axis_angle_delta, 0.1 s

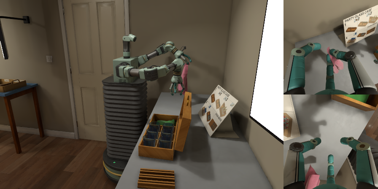R 511 -219 209, 0 0 -100, -96 28 0, 60, tips 0 -38 147, 33 19 147, -33 19 146. L 592 80 415, 74 -20 -64, 2 -95 32, 20, tips 0 5 144, 33 -19 147, -8 -8 145. Base. Camera 572 -1774 670, -21 93 -29, 98 22 -1

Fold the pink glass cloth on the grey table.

right position: 0.5 0.9 0.2; rotation: 0.00 -0.11 -0.99 4.0; gripper: 6.0; thumb: 0.0 0.0 0.0; index: 0.0 0.0 0.0; middle: 0.1 0.0 0.0
left position: -1.4 -2.0 0.0; rotation: -0.29 0.92 -0.27 0.2; gripper: 0.5; thumb: 0.0 -0.7 -0.4; index: -0.1 0.1 0.0; middle: 0.9 0.9 -0.6
base: 0.0 0.0 0.0
